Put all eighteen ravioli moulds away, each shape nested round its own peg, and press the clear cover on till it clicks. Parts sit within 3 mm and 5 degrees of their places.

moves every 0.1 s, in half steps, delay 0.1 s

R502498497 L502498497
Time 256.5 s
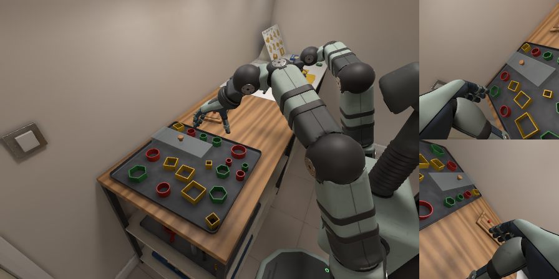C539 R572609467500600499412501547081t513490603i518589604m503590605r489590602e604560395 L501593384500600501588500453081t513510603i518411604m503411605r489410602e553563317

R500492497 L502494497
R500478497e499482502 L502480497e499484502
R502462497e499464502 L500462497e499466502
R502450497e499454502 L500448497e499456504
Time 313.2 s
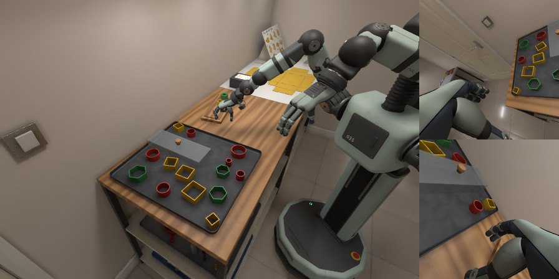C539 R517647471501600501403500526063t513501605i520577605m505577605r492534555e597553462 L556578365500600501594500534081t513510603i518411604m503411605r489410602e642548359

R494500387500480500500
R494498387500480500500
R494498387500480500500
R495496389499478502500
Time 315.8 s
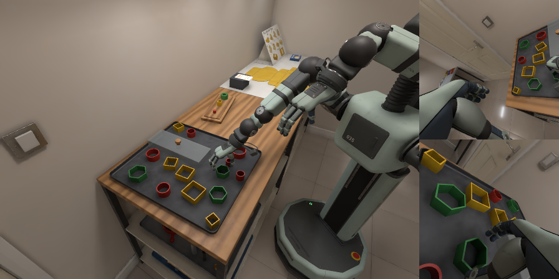C539 R512659405500600500402500482063t513501605i520577605m505577605r492534555e589568434 L556578365500600501594500534081t513510603i518411604m503411605r489410602e642548359

R504530498t500505500i500496500m500495500
R501526498
R500516500t500505500i500496500m500495500
Rt500505500i500495500m500495500
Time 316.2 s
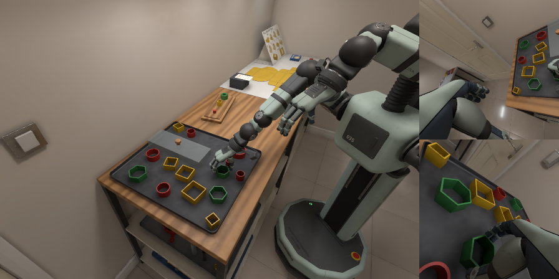C539 R512665405500600500402500482055t513505605i520574605m505573605r492534555e587571433 L556578365500600501594500534081t513510603i518411604m503411605r489410602e642548359

Ri500495500m500495500
Rt500499500i500495500m500499500
Rt500501500i499500500
Rt500506500i500499500m500498499
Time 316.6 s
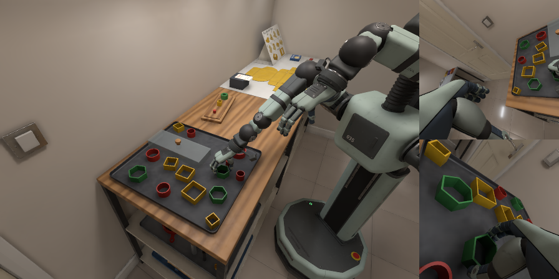C539 R512666405500600500402500482050t513506605i520569605m505570606r492534555e587571433 L556578365500600501594500534081t513510603i518411604m503411605r489410602e642548359

R503496500t500512500i500497500m500495499r500500498
R503480500t500513499i500495500m500494499
R503460500r500500497
R504442501i499494500m500493499
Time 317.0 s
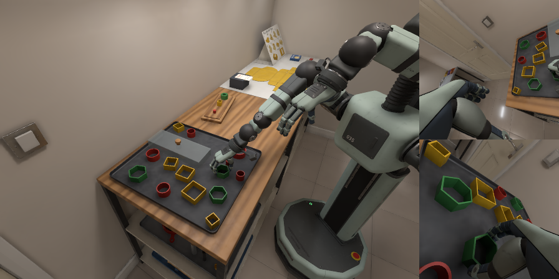C539 R512664405500600500402500482048t513509605i520570606m505570605r492534554e588571433 L556578365500600501594500534081t513510603i518411604m503411605r489410602e642548359

R504432505t501511499i499494499r500500498
R505432526500508500500r500500498
R505438552501514498500
R507456582501518498500r500500498
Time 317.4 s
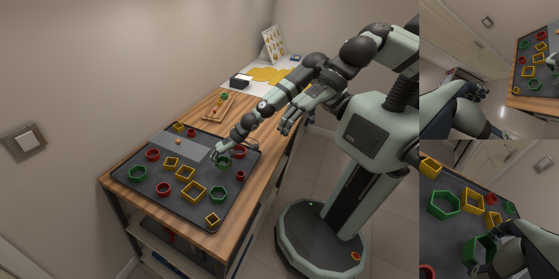C539 R513650408500600500401500485048t513509605i520569605m505569605r492534551e594562438 L556578365500600501594500534081t513510603i518411604m503411605r489410602e642548359

R509476603500520500500
R510492614500522500500i500495500r500501498
R509496616500522500500
R508498613500522500500
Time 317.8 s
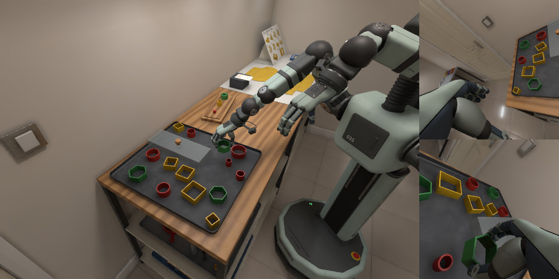C539 R514646430500600500400500500048t513509605i520569605m505569605r492535549e596556448 L556578365500600501594500534081t513510603i518411604m503411605r489410602e642548359

R510498611500522500500r500501499
R510498611500520500500
R511498613502520501500
R511498613502522501500
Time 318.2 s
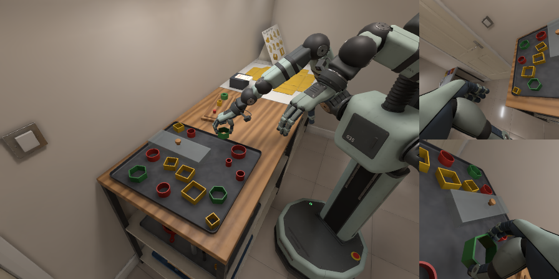C539 R515646453500600500401500515048t513509605i520569605m505569605r492536548e597553458 L556578365500600501594500534081t513510603i518411604m503411605r489410602e642548359

R510496611500522500500
R510498611500522500500
R510498611500520500500
R510496611502520501500
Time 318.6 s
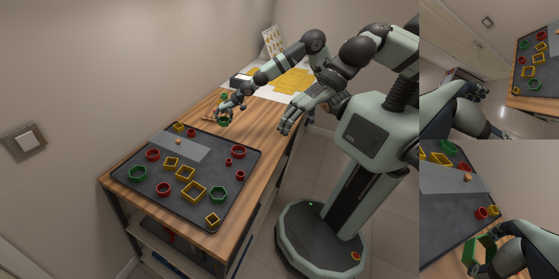C539 R517646474500600500404500528048t513509605i520569605m505569605r492536548e597553466 L556578365500600501594500534081t513510603i518411604m503411605r489410602e642548359

R511496613503522500500
R511496613500522500500
R510498611500522500500
R511498610500520500500
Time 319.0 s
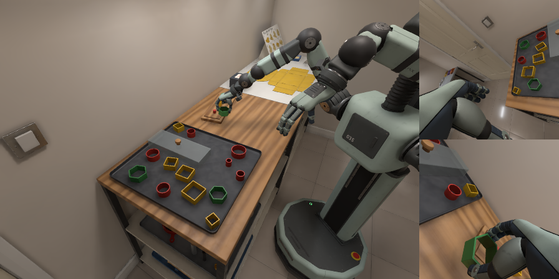C539 R518645500500600500410500544048t513509605i520569605m505569605r492536548e598555479 L556578365500600501594500534081t513510603i518411604m503411605r489410602e642548359

R511498610502520501500
R510496611502522501500
R510496611502522501500
R511498610500522500500
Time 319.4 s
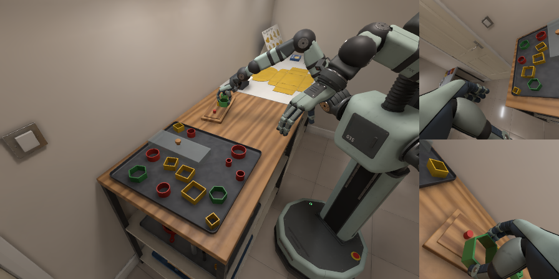C539 R520645524500600500418500558048t513509605i520569605m505569605r492536548e597559488 L556578365500600501594500534081t513510603i518411604m503411605r489410602e642548359

R512498611500520500500
R511498613502520501500
R511500610502520501500
R509506599500520500500
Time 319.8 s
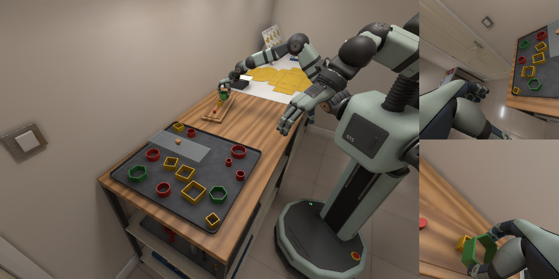C539 R521646548500600500428500569048t513509605i520569605m505569605r492536548e595566498 L556578365500600501594500534081t513510603i518411604m503411605r489410602e642548359

R508512585500518500500
R508518562502512501500
R506522538502508501500
R505514516
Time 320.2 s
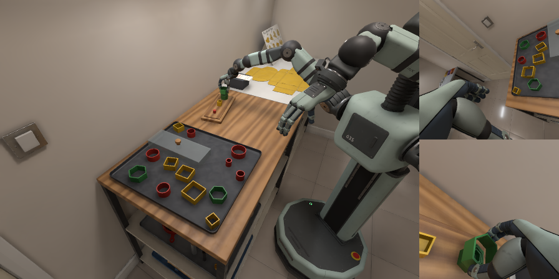C539 R523649564500600500436500576048t513509605i520569605m505569605r492536548e592574504 L556578365500600501594500534081t513510603i518411604m503411605r489410602e642548359

hold
hold
hold
hold
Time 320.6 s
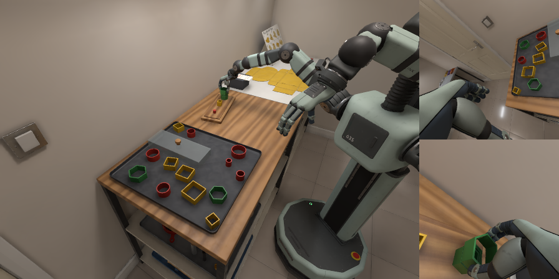C539 R523651565500600500436500577048t513509605i520569605m505569605r492536548e592575504 L556578365500600501594500534081t513510603i518411604m503411605r489410602e642548359

hold
hold
R502498497
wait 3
R504496498500498500500
R507496498498496499500
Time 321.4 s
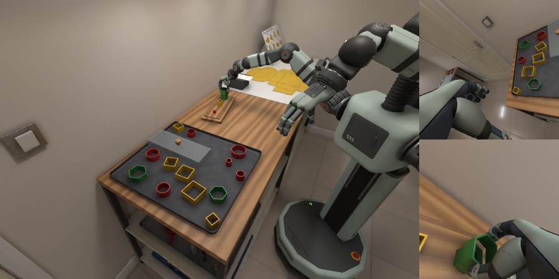C539 R523651565500600500436500577048t513509605i520569605m505569605r492536548e592574504 L556578365500600501594500534081t513510603i518411604m503411605r489410602e642548359

R507498498498496499500
R504502498
R501506498t499512499r500501499
R501508498
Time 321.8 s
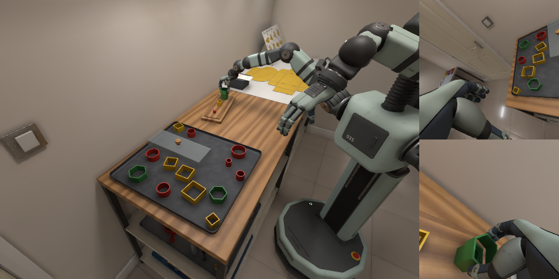C539 R523651565501600500435501576048t513509605i520569605m505569605r492536547e592575505 L556578365500600501594500534081t513510603i518411604m503411605r489410602e642548359

R503508500
R504508498
R504508498
R502508497
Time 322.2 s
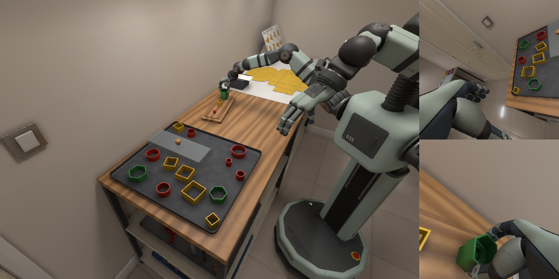C539 R523654565501600500435501576048t512509605i520569605m505569605r492537547e592576505 L556578365500600501594500534081t513510603i518411604m503411605r489410602e642548359

R502510497
R501510498
R503510500
R503508500t501511499m499494499
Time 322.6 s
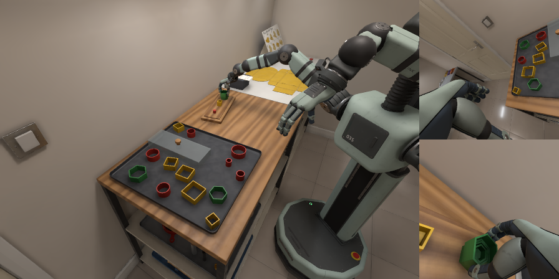C539 R523656565501600499435501576048t512509605i520569605m505569605r492537547e591577505 L556578365500600501594500534081t513510603i518411604m503411605r489410602e642548359

R504510498
R504508498500502500500
R504508498
R501508498
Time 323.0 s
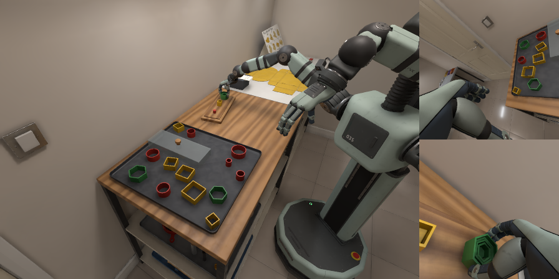C539 R523659565501600499435501576048t512509605i520569605m505569605r492537547e591578506 L556578365500600501594500534081t513510603i518411604m503411605r489410602e642548359

R501508498
hold
hold
hold
Rt501506500i500497500m500497500
